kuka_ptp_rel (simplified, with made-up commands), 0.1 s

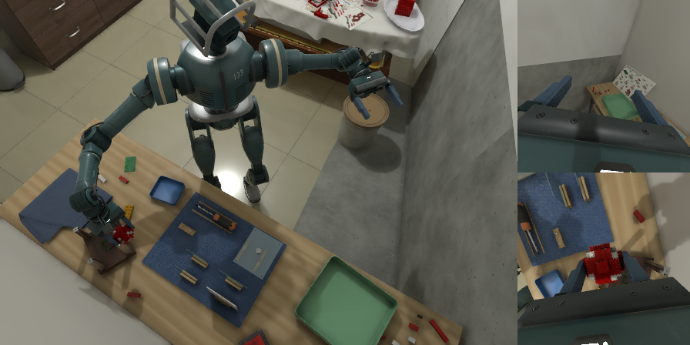R joints 46 61 -25 80 -103 93 -35, 518 -452 202, 26 22 -94, 64 -77 0, 63. L joints -14 77 57 128 56 -64 -143, 441 451 523, 98 16 -13, 16 -99 1, 110. Torso joints 410. Base. Camera 984 -90 1308, -47 13 -88, 25 97 1

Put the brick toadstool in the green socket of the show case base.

R: PTP_REL {A1 -2.62, A2 2.23, A3 2.11, A4 -0.69, A5 0.78, A6 -1.13, A7 0.67}
R: GRIP(53.0)
